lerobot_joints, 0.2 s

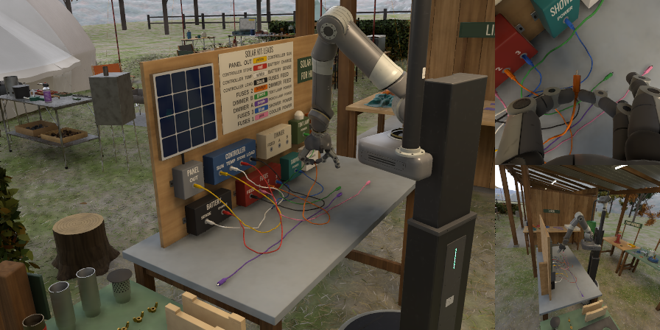R joints -48 39 -35 135 10 -5 131, 516 28 163, 37 -24 -89, -46 -89 5, 5, tips 0 -17 159, 30 95 176, 0 11 161, -30 94 176. Torso joints 896. Base. Camera -923 1364 851, 78 -53 -33, -57 -82 -4
{"j1.pos": -47.5, "j2.pos": 38.7, "j3.pos": -34.5, "j4.pos": 135.0, "j5.pos": 10.2, "j6.pos": -5.1, "j7.pos": 131.1, "grip.pos": 3, "thumb_x.pos": 0.0, "thumb_y.pos": -17.0, "thumb_z.pos": 158.9, "index_x.pos": 30.3, "index_y.pos": 95.0, "index_z.pos": 176.3, "middle_x.pos": 0.0, "middle_y.pos": 11.4, "middle_z.pos": 161.1, "ring_x.pos": -30.3, "ring_y.pos": 94.4, "ring_z.pos": 176.1, "t1.pos": 896.2, "forward.pos": 0.0, "left.pos": 0.0, "turn_left.pos": 0.0}

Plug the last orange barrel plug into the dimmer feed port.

{"j1.pos": -49.1, "j2.pos": 32.8, "j3.pos": -34.9, "j4.pos": 139.0, "j5.pos": 7.0, "j6.pos": -8.0, "j7.pos": 127.1, "grip.pos": 0, "thumb_x.pos": 0.0, "thumb_y.pos": -2.1, "thumb_z.pos": 149.8, "index_x.pos": 30.3, "index_y.pos": 95.4, "index_z.pos": 175.9, "middle_x.pos": 0.0, "middle_y.pos": -11.6, "middle_z.pos": 146.0, "ring_x.pos": -30.3, "ring_y.pos": 94.5, "ring_z.pos": 175.9, "t1.pos": 896.2, "forward.pos": 0.0, "left.pos": 0.0, "turn_left.pos": 0.0}
